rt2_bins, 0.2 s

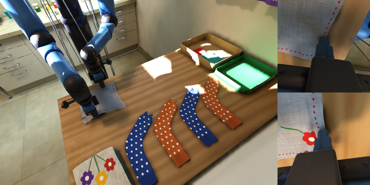R 546 -89 23, 0 -1 -100, 100 5 0, 0. L 367 1 25, 0 0 -100, -100 -5 0, 0. Base. Camera 977 17 601, -60 21 -77, 43 90 -8

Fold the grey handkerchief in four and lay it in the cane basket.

0 128 130 121 128 128 128 255 127 125 120 128 128 128 255 128 128 128
